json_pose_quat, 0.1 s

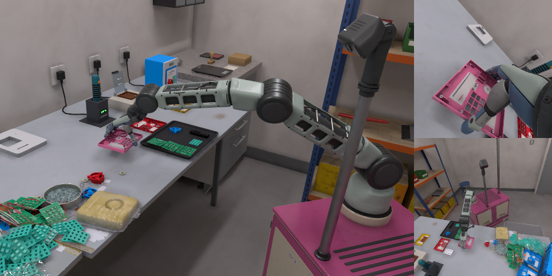R 637 778 56, 3 2 -100, 65 76 3, 81, tips 14 -20 98, 18 100 98, 3 99 100, -11 99 97, -24 90 84. Camera -606 928 688, 84 -33 -44, -33 -94 7
{"arm": {"position": [0.637, 0.778, 0.056], "rotation": [0.010, 0.349, 0.937, 0.014], "gripper": 0.081, "thumb": [0.014, -0.020, 0.098], "index": [0.018, 0.100, 0.098], "middle": [0.003, 0.099, 0.100], "ring": [-0.011, 0.099, 0.097], "little": [-0.024, 0.090, 0.084]}}

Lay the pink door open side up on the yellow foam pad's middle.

{"arm": {"position": [0.603, 0.785, 0.083], "rotation": [0.008, 0.287, 0.958, 0.014], "thumb": [0.012, -0.018, 0.099], "index": [0.018, 0.091, 0.103], "middle": [0.003, 0.094, 0.101], "ring": [-0.010, 0.095, 0.098]}}
